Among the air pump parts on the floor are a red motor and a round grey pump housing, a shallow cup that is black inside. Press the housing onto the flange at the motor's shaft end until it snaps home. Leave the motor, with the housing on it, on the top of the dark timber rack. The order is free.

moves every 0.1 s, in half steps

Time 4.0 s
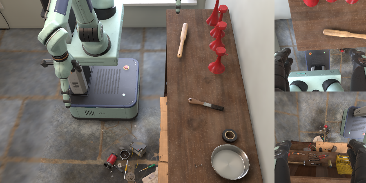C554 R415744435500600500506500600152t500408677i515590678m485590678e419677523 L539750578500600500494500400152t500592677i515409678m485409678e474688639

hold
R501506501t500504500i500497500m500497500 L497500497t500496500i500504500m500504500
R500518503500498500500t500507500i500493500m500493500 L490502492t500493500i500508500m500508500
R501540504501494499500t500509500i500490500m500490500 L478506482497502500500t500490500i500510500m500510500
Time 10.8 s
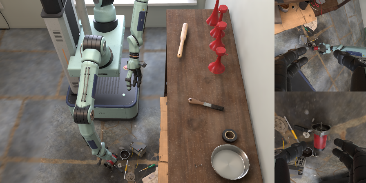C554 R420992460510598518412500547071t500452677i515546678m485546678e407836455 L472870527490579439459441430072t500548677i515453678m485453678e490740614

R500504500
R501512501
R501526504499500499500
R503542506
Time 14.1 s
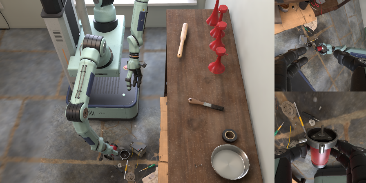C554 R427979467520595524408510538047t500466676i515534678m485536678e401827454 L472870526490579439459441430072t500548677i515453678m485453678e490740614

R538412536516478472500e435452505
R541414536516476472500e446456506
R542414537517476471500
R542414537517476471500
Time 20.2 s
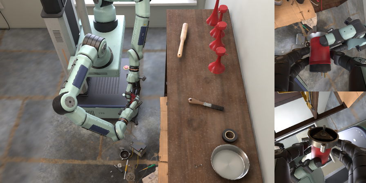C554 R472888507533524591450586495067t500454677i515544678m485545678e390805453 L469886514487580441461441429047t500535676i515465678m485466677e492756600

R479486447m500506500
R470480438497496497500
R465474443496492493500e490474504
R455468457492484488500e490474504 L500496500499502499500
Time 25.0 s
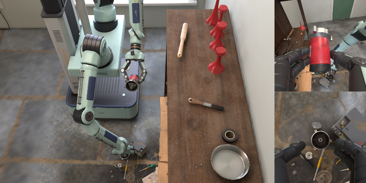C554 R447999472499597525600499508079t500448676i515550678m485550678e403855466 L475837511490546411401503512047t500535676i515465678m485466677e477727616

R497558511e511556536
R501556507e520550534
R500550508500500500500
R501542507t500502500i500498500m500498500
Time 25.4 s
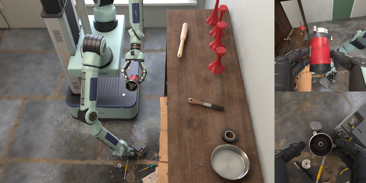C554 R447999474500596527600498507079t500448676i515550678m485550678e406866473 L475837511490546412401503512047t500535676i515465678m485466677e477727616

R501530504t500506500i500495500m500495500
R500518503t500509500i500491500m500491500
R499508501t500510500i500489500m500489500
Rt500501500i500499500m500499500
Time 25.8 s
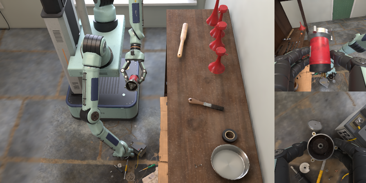C554 R447999475500596526600498507064t500456676i515542678m485543678e409870476 L475837511490546411401503512047t500535676i515465678m485466677e477727616

Rt500509499i500493499m500492499
Rt500522495i500483497m500483497
Rt500534490i500474494m500473494
Rt500534490i500474494m500473494
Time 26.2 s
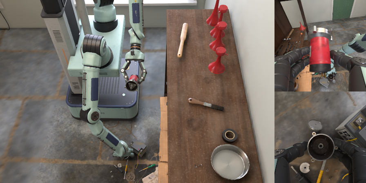C554 R447999475500596526600498508061t500459676i515541678m485543678e408870476 L475837511490546411401503512047t500535676i515465678m485466677e477727616

Ri500474494m500473494
R500492500
R500480500
R501460499
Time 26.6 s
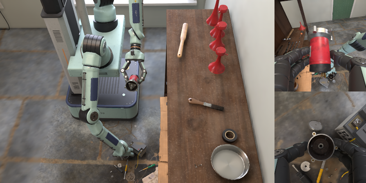C554 R447999475500597526600498507060t500459676i515540678m485543678e408868474 L475837511490546411401503512047t500535676i515465678m485466677e477727616

R501436499e468446462
R501414499503502500500e463430456
R501400499506504500500e464422454
R501394499511506503500e472422458
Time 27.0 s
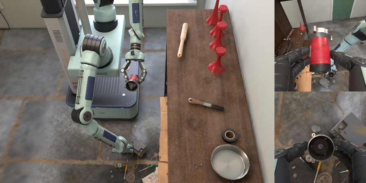C554 R447994474500596528600498506060t500459676i515540678m485543678e401854466 L475837511490546411401503512047t500535676i515465678m485466677e477727616

R506392497518512505500e478426464
R507388496522514507500e483432469
R509386495524516508500e483432475
R507384496525518507500e483434478
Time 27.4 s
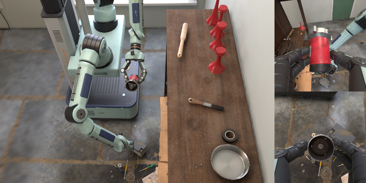C554 R448971474499591541600503495060t500459676i515540678m485543678e396839459 L475837511490546411401503512047t500535676i515465678m485466677e477727616

R509384495526518508500e484438482
R509384495526518508500
R510384496528518507500
R509384495528518507500 Lt500469489i500527491
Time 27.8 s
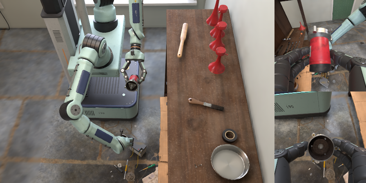C554 R449947473500583556598511484060t500459676i515540678m485543678e393825455 L475837511490546411401503512047t500535676i515465678m485466677e477727616

R509384495525518507500e488446492
R509384495525518507500e489448494
R509384495526518508500e489450497
R512384495528518507500
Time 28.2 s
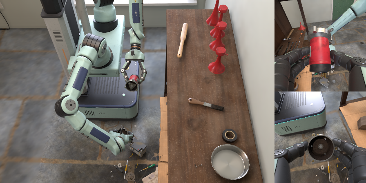C554 R451923473503573569594520474060t500459676i515540678m485543678e390813454 L475837511490546411401503512047t500535676i515465678m485466677e477727616

R510386496527518506500
R507386496525518507500e492452500
R509384495526518508500e490456501
R510384496528518507500
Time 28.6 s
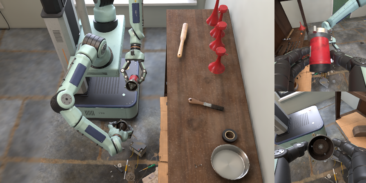C554 R452899472509560579589530467060t500459676i515540678m485543678e388802454 L475837511490546411401503512047t500535676i515465678m485466677e477727616

R509384495527518506500
R507384496527518506500e490452507
R509384495525518507500e488456508
R507384496526518508500e490456509
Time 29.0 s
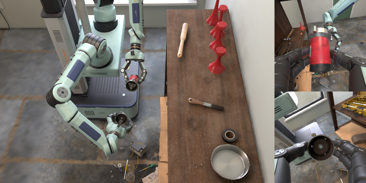C554 R454875471517547586583541461060t500459676i515540678m485543678e385791455 L475837511490546412401503512047t500535676i515465678m485466677e477727616

R507384496528518507500e488458511
R509384498527518506500e487458512
R507384496525518507500e488454514
R507388499525516507500e488454516
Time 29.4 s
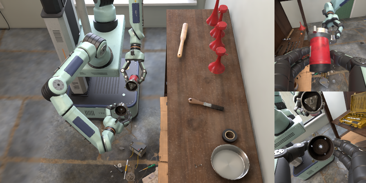C554 R455851471526533591575552459060t500459676i515540678m485543678e383781458 L475837511490546411401503512047t500535676i515465678m485466677e477727616

R507392499524516505500e488458516
R510408502521514505500e488464516
R512432511517510504500
R513460518511506501500
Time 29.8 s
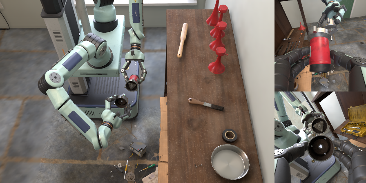C554 R458834472533523592569560460060t500459676i515540678m485543678e381772462 L475837511490546412401503512047t500535676i515465678m485466677e477727616

R514480522
R513492520
R513496518
R509498513
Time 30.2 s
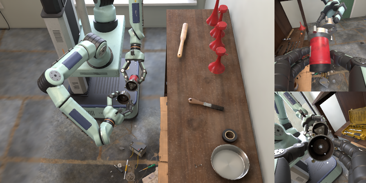C554 R460832476533521592569560461060t500459676i515540678m485543678e381770463 L475837511490546411401503512047t500535676i515465678m485466677e477727616

R505498509
R501498504
hold
hold
R510490505499500501500
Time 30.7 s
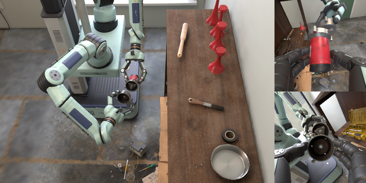C554 R461832477534521592569560461060t500459676i515540678m485543678e381769463 L475837511490546411401503512047t500535676i515465678m485466677e477727616

R521482511498500504500
R533470519497500506500
R537464523495500507500
R536470524495500507500
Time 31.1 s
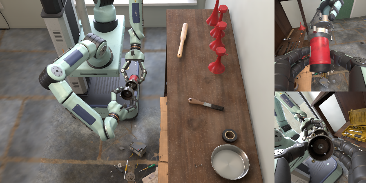C554 R467827480533525591567562459060t500459676i515540678m485543678e385762464 L475837511490546412401503512047t500535676i515465678m485466677e477727616

R526482523496500504500
R513494515
R504498510
R500500506
